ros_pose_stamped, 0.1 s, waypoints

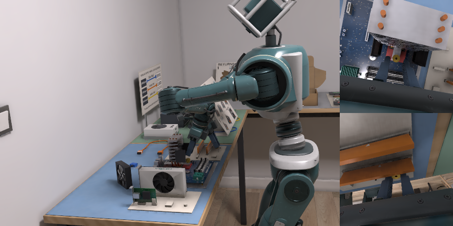R 307 -338 20, -39 0 -92, -1 -100 0, 19. L 374 -49 81, 39 0 -92, -1 -100 0, 28. Base. Camera -23 1584 638, 27 -94 -22, -96 -26 -8
right_pose: {position: {x: 0.3069, y: -0.3385, z: 0.0199}, orientation: {x: 0.980, y: -0.004, z: -0.201, w: 0.001}}
right_gripper: {position: 0.0188}
left_pose: {position: {x: 0.3736, y: -0.0495, z: 0.0806}, orientation: {x: 0.980, y: -0.006, z: 0.197, w: 0.001}}
left_gripper: {position: 0.0284}
base: {forward: 0.0000, left: 0.0000, turn_left: 0.000}

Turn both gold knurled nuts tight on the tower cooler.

right_pose: {position: {x: 0.3066, y: -0.3385, z: 0.0197}, orientation: {x: 0.980, y: -0.004, z: -0.200, w: 0.001}}
right_gripper: {position: 0.0160}
left_pose: {position: {x: 0.3787, y: -0.0485, z: 0.0695}, orientation: {x: 0.980, y: -0.007, z: 0.197, w: 0.002}}
base: {forward: 0.0000, left: -0.0001, turn_left: 0.000}
